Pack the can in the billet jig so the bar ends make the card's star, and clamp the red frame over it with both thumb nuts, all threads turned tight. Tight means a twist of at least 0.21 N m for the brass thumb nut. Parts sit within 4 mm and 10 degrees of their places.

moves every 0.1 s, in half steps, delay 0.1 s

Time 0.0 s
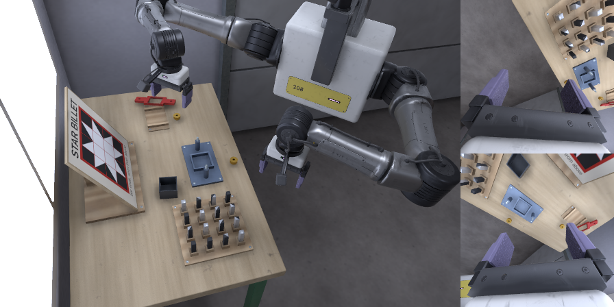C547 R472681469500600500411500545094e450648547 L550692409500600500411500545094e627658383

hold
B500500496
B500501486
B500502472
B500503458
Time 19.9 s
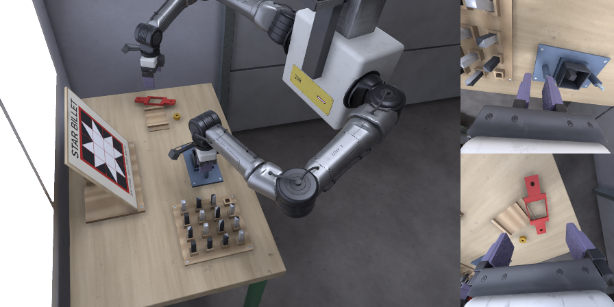C547 R445723548500600500512500599094e491656612 L500731440500600500473500596023e563682383

L535514408
L523530443
L510534477
hold
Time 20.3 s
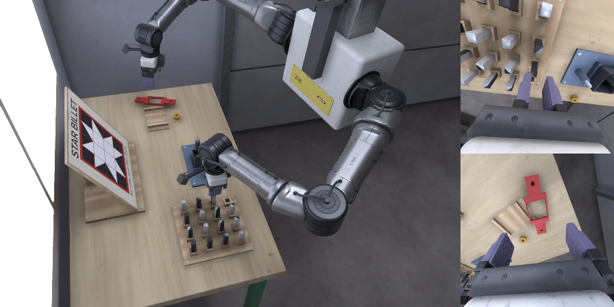C547 R445723548500600500512500599094e491656612 L507735424500600501473499596023e573684376

hold
L500500500
hold
hold
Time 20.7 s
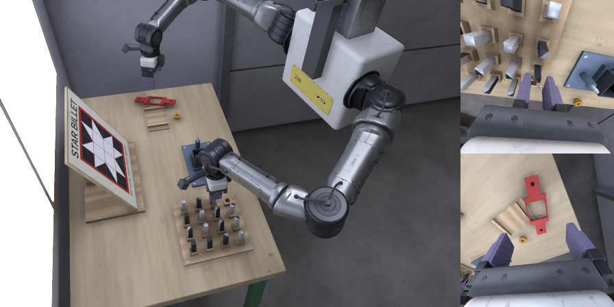C547 R445723548500600500512500599094e491656612 L506736423500600500473500596023e573684376

hold
hold
L500510500
L500518500
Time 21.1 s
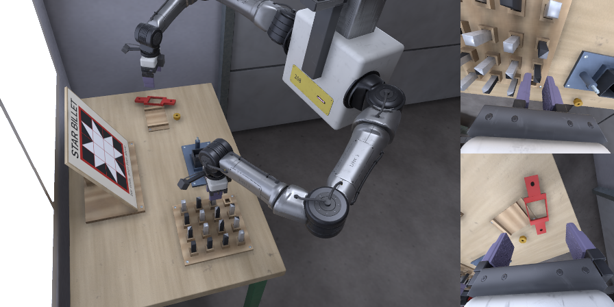C547 R445723548500600500512500599094e491656612 L506737423500600500473500596023e573685376

L500520500
L499512502500500500486
L499506502
hold
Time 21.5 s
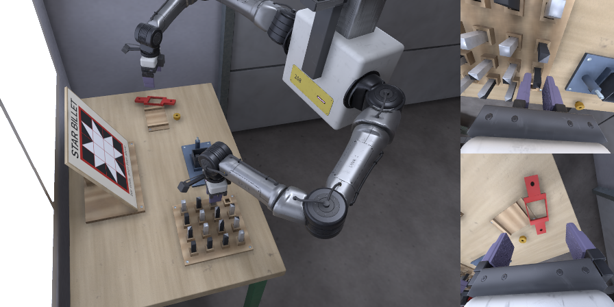C547 R445723548500600500512500599094e491656612 L506739423500600500473500596023e573686376

hold
hold
hold
L500496500
L501476498
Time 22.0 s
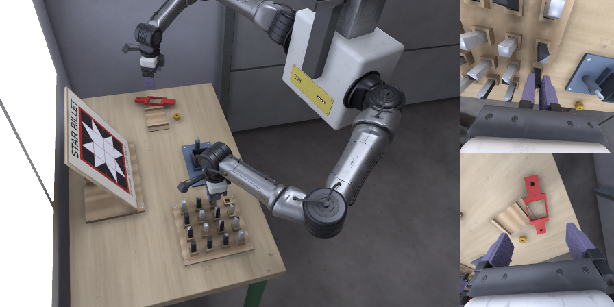C547 R445723548500600500512500599094e491656612 L506740424500600500473500596012e573686376

L499450502
L494418510e484454500
L488402529e472446508
L476418564e448458529
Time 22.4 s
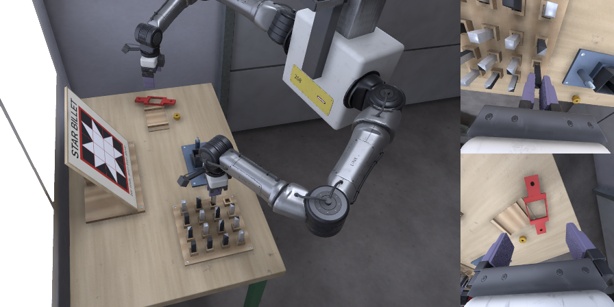C547 R445723548500600500512500599094e491656612 L506728425500600500473500596012e570679376

L465454597e428480552
L460482619500500500500e418496569
L457492622e417498579
L457500619
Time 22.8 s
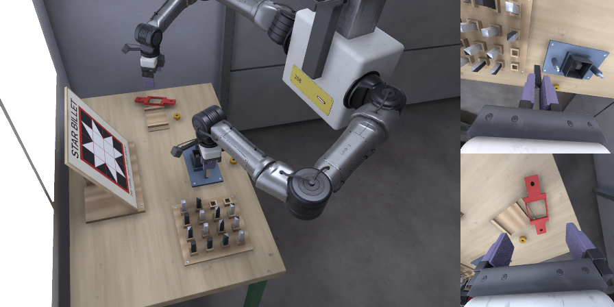C547 R445723548500600500512500599094e491656612 L499718445500600500473500596012e554676389

L459502610
L470510583
L482518551
L493516520
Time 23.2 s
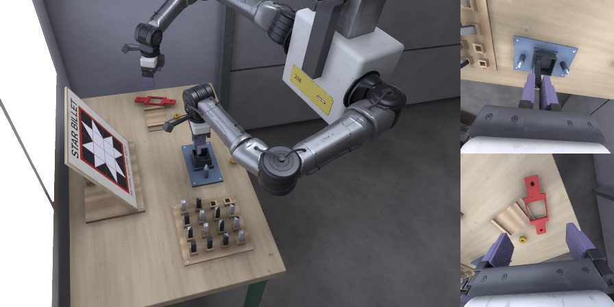C547 R445723548500600500512500599094e491656612 L492720465500600500473500596012e544678403

hold
hold
hold
L500512500502500501500
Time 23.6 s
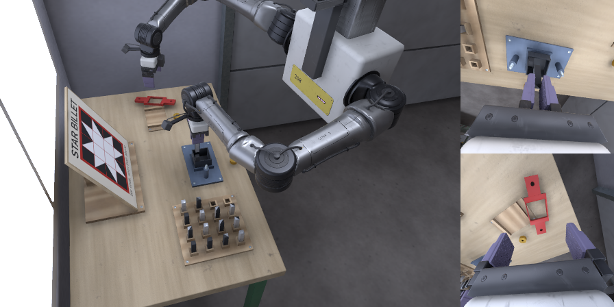C547 R445723548500600500512500599094e491656612 L491721467500600500473500596012e544678404

L501526498504500501500
L501540498
L500544500
L500546500
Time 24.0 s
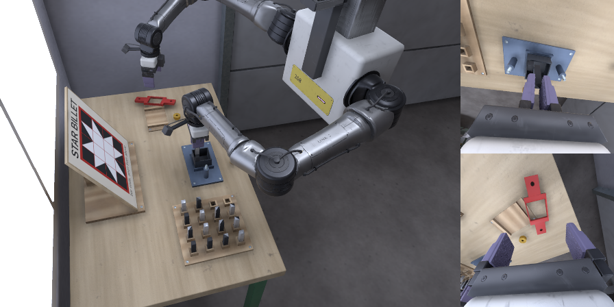C547 R445723548500600500512500599094e491656612 L491728466500600502473498596012e545683404

L500544500
L498534496
L495522493e501502498
L495508493e500494497
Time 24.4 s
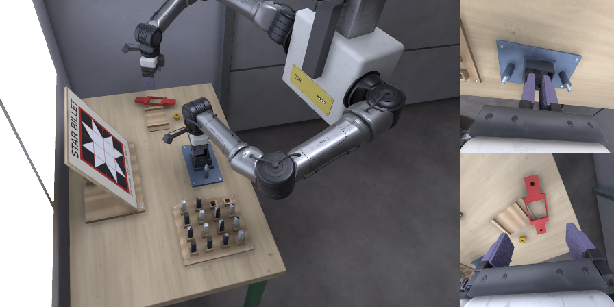C547 R445723548500600500512500599094e491656612 L491735466500600502473498596012e545686404

Le501500498
hold
hold
L498500499499500502511
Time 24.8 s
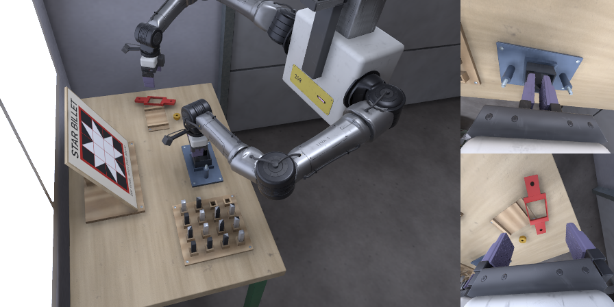C547 R445723548500600500512500599094e491656612 L491736466500600502473498596012e546686404

hold
hold
hold
L501496498
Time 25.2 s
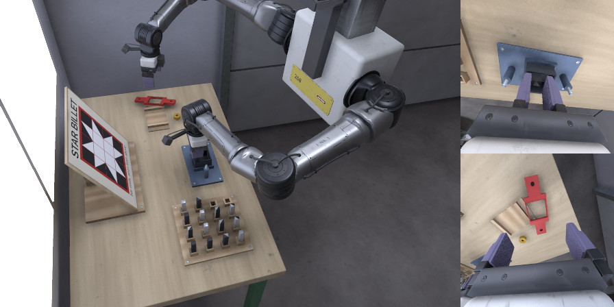C547 R445723548500600500512500599094e491656612 L491736465499600502473498596023e546686404

L501478493
L501462477
L506468436
L511488393498500499500
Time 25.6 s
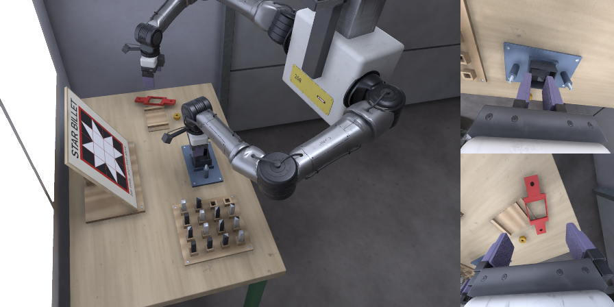C547 R445723548500600500512500599094e491656612 L491731463499600502473498596023e546684402

L515500367e559486424
L515500364498500499500e563486428
L512502367498500499500e561486436
L510508379
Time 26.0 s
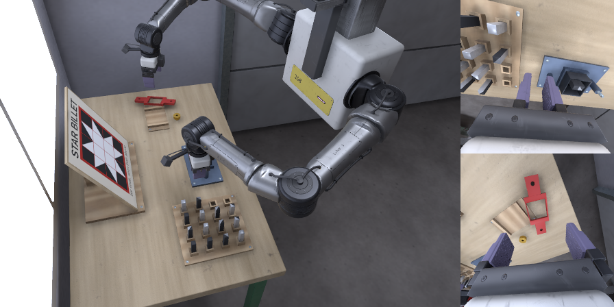C547 R445723548500600500512500599094e491656612 L494730432500600501473499596023e560681384

L508522414
L507534453
L503530484
hold
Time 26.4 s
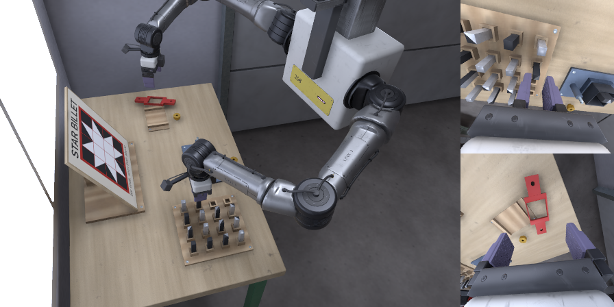C547 R445723548500600500512500599094e491656612 L495736420500600501473499596023e566683380

hold
hold
L500510500
L499518502
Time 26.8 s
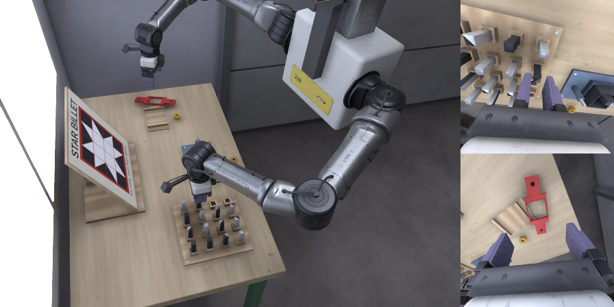C547 R445723548500600500512500599094e491656612 L495736420500600500473500596023e566683380

L500520500
L500514500498500499486
hold
hold
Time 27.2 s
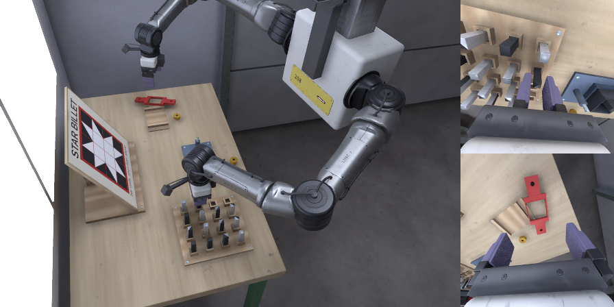C547 R445723548500600500512500599094e491656612 L495740420501600500473500596018e566685381

hold
L500496500
L500474500
L497446503
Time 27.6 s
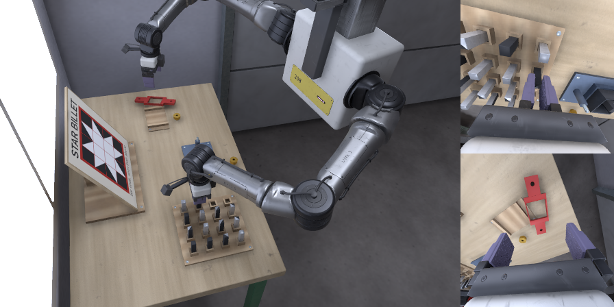C547 R445723548500600500512500599094e491656612 L495738420501600500473500596012e566684380

L497414516
L496400539e482450505
L493420578e463458524
L489458613e442478548
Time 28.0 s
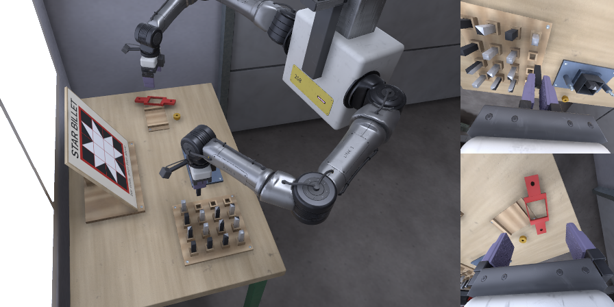C547 R445723548500600500512500599094e491656612 L494722425500600500473500596012e564677381

L488488633500500500500e435498563
L487496637e435504571
L486500634e434502578
L487502624
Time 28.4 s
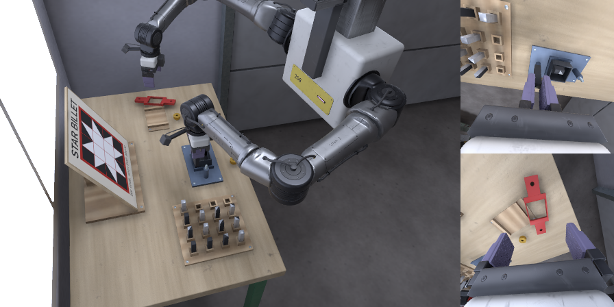C547 R445723548500600500512500599094e491656612 L492719456500600500473500596012e548675397

L492512594
L496516560
L497516524
hold
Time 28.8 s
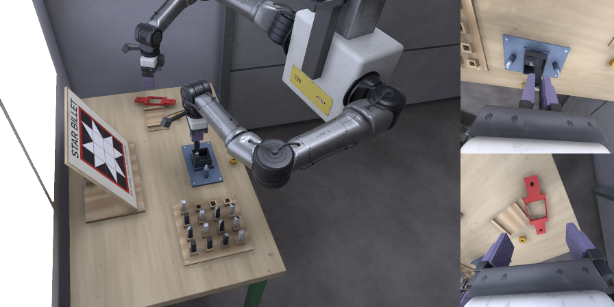C547 R445723548500600500512500599094e491656612 L490721470500600499473501596012e542677406

hold
hold
hold
L502510501
L502524501503500500500
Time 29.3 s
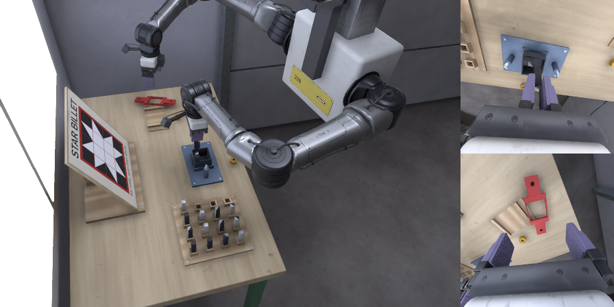C547 R445723548500600500512500599094e491656612 L490722470500600500473500596012e542677406

L503538500
L500546497
L500548500
L500544500
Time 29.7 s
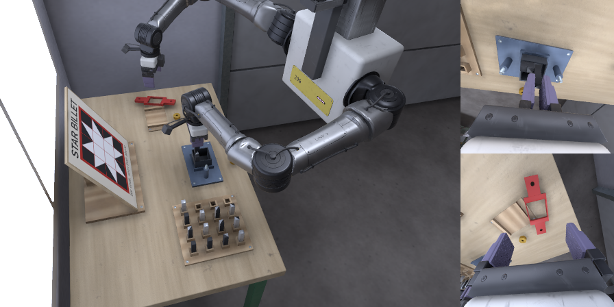C547 R445723548500600500512500599094e491656612 L491731470500600501473499596012e543683406

L498534496
L497522492
L495510493
hold
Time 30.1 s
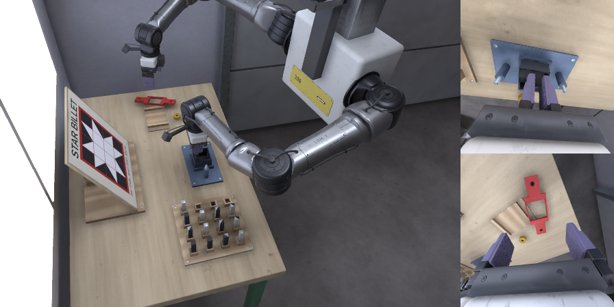C547 R445723548500600500512500599094e491656612 L490736469500600501473499596012e544686407

hold
hold
L498500499500500500511
hold
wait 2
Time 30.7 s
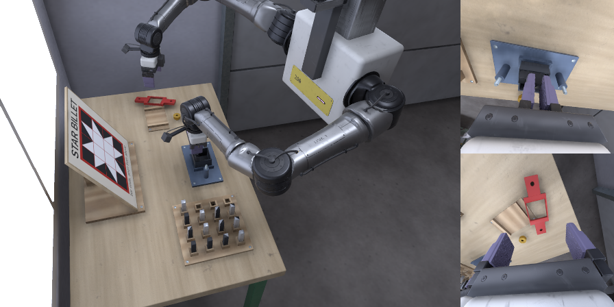C547 R445723548500600500512500599094e491656612 L490736469500600501473499596021e543686407

hold
hold
L501490498
L500472494
L498466469
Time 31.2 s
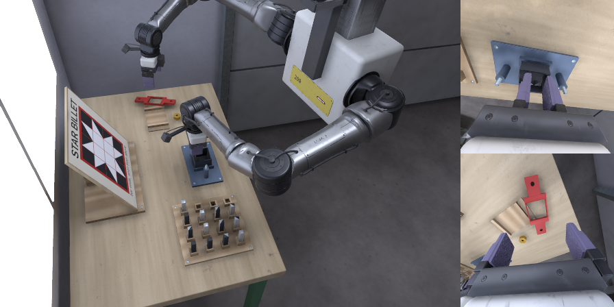C547 R445723548500600500512500599094e491656612 L490735468500600501473499596023e544685406

L497476428e523474456
L496490395e540484439
L495498381e543486439
L495502378e544494443
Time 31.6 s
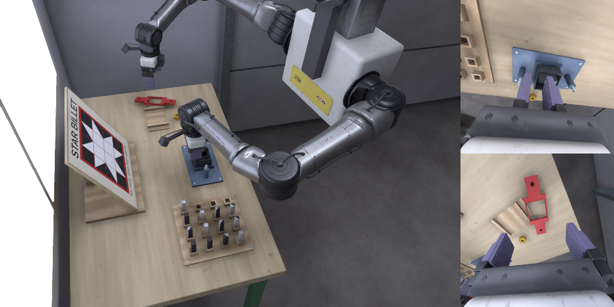C547 R445723548500600500512500599094e491656612 L489730453500600501473499596023e550681395

L495500378497500500500e542492449
L495500378e544494453
L493500380e542490457
L495502381
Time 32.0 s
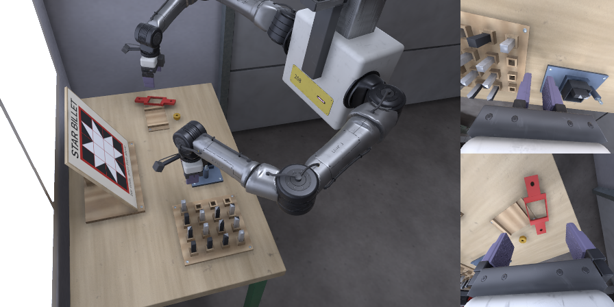C547 R445723548500600500512500599094e491656612 L488731428500600500473500596023e559679385

L494504386
L495514408
L496530446
L500532479
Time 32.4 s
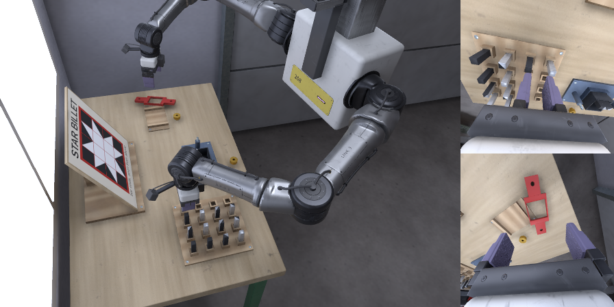C547 R445723548500600500512500599094e491656612 L487733407500600500473500596023e564680381

L500518497
L500504500
hold
hold
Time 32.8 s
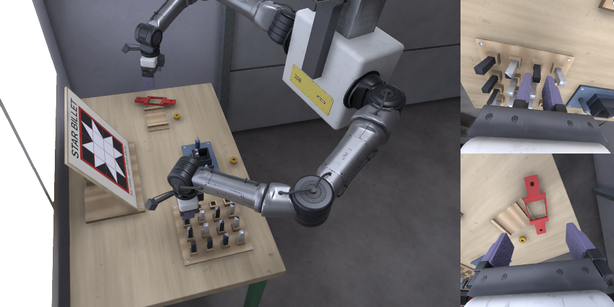C547 R445723548500600500512500599094e491656612 L486736405500600500473500596023e564681381

hold
hold
hold
L500510500
L500518500
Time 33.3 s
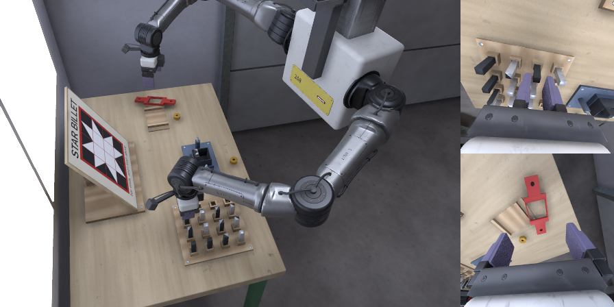C547 R445723548500600500512500599094e491656612 L486736405500600500473500596023e564682381

L500520500
L500512500500500500486
L501506498
hold
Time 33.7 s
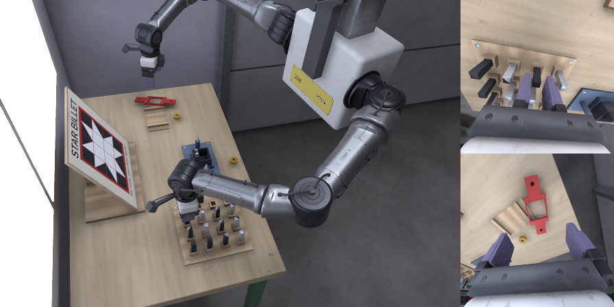C547 R445723548500600500512500599094e491656612 L487739406500600500473500596023e564683382

hold
hold
hold
L500498500
L500480500
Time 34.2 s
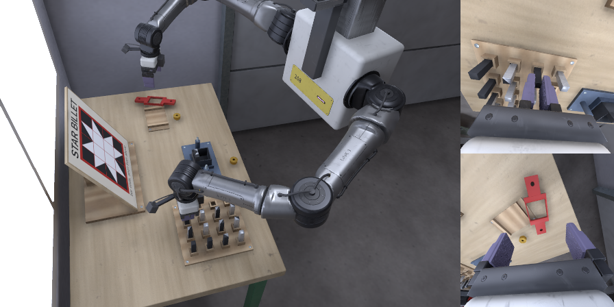C547 R445723548500600500512500599094e491656612 L487739405500600500473500596012e564683382

L499454502
L498422509e498456493
L500406524
L501418559
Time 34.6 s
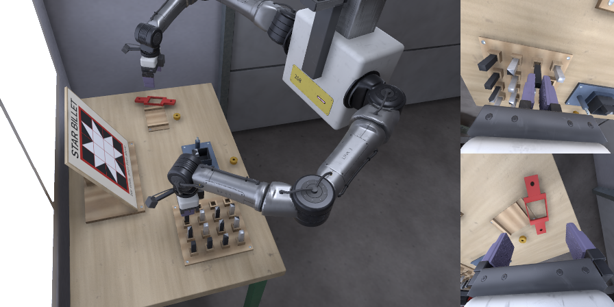C547 R445723548500600500512500599094e491656612 L487728407500600500473500596012e564676380

L504448596
L504476617
L504492623e459498538
L505498622e458500543
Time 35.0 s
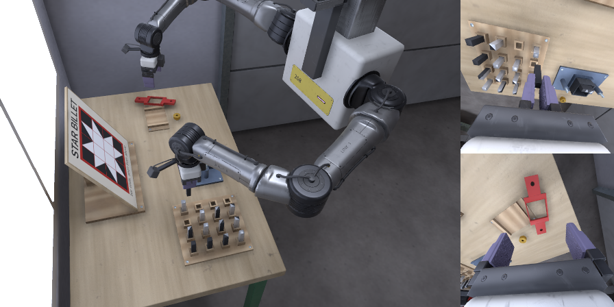C547 R445723548500600500512500599094e491656612 L487719426500600500473500596012e557674386

L506500624e454502550
L506500624e451502556
L504500623
L505498619
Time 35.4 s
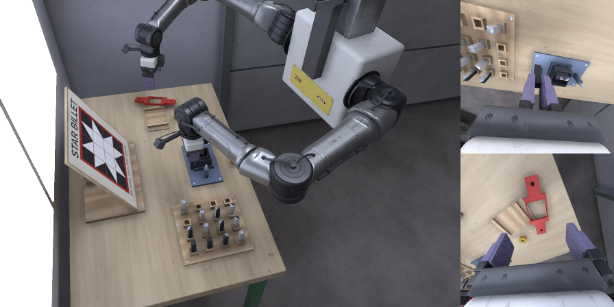C547 R445723548500600500512500599094e491656612 L489719448500600499473501596012e550674394

L505502610
L503512582
L500518548
L500514518
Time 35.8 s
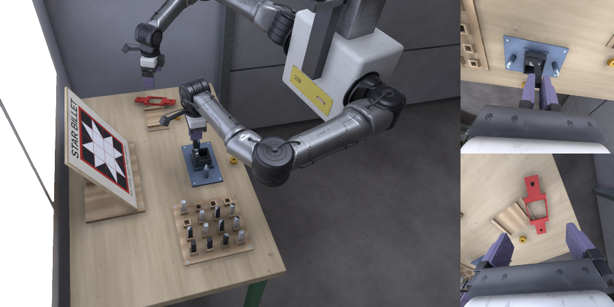C547 R445723548500600500512500599094e491657612 L490720471500600500473500596012e541676408

hold
hold
L500500500502502501500
hold
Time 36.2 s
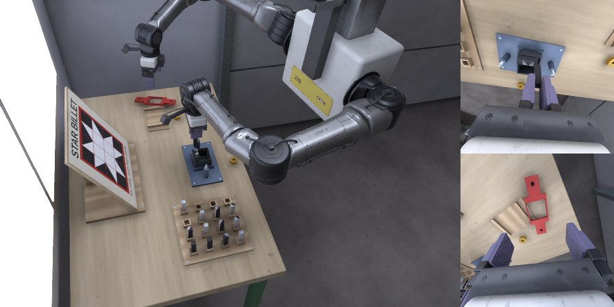C547 R445723548500600500512500599094e491657612 L490721473500600500473500596012e540676409

L501500498500500500500
hold
L500508500
L500518500
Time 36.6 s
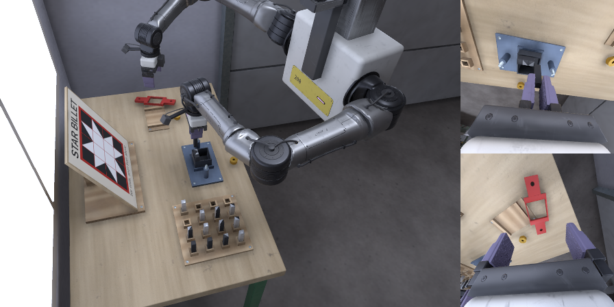C547 R445723548500600500512500599094e491657612 L490722473500600500473500596012e541677409

L501524498
L502526494
L501528496
L500532497
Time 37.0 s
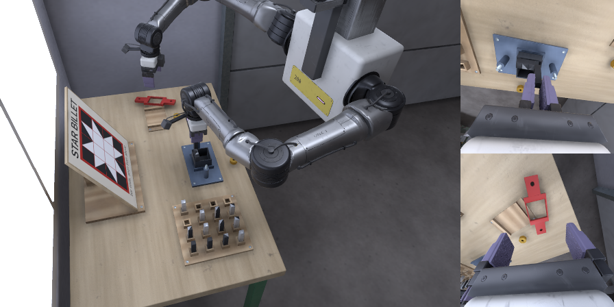C547 R445723548500600500512500599094e491657612 L490727472500600500473500596012e541680408

L500536500
L500536500e500514506
L497530497e499510507
L494522498e500504503
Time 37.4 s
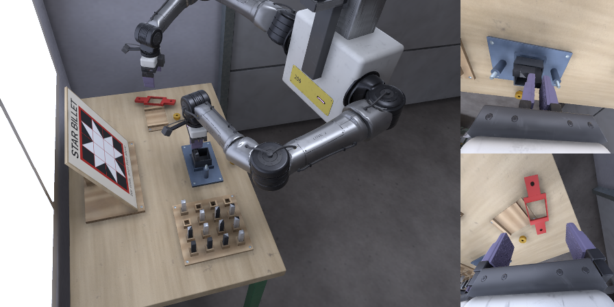C547 R445723548500600500512500599094e491656612 L490734472500600500473500596012e542683409

Le500508503
L498504499
hold
hold
